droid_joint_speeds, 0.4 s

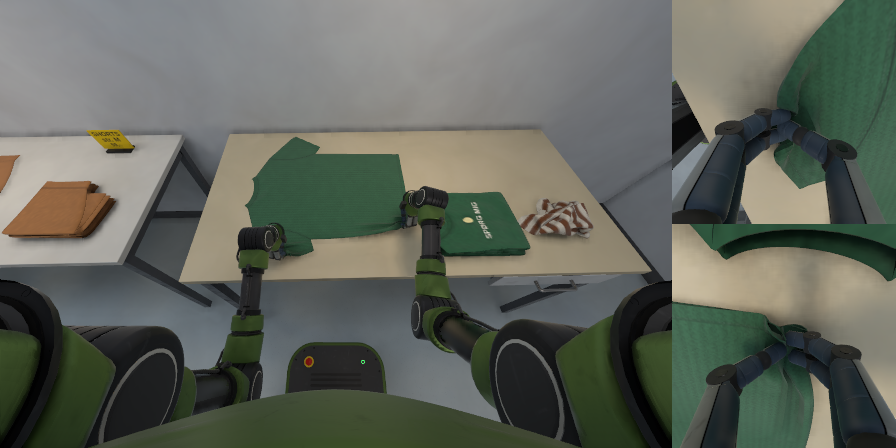R joints 9 15 87 15 -65 157, 620 -275 815, 0 0 -100, -98 -22 0, 0, tips 0 -6 140, 12 9 144, -12 11 144. L joints 0 -7 113 8 -66 168, 482 206 813, 0 0 -100, 98 -20 0, 0, tips 0 2 139, 12 -2 142, -12 -2 142. Torso joints 614. Base. Head 0 57. Camera 100 0 1606, 54 0 -84, 0 -100 0

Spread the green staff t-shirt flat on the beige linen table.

[0.00, -0.01, 0.10, -0.01, -0.08, 0.02, 1.00, 0.000, 0.000, 0.000, 0.000, 0.000, 0.000, 0.000, 0.000, 0.000, 0.00, -0.01, 0.09, -0.01, -0.08, 0.02, 1.00, 0.000, 0.000, 0.000, 0.000, 0.003, 0.000, 0.000, 0.000, 0.000, 0.000, 0.000, 0.000, 0.000, 0.00, 0.00]
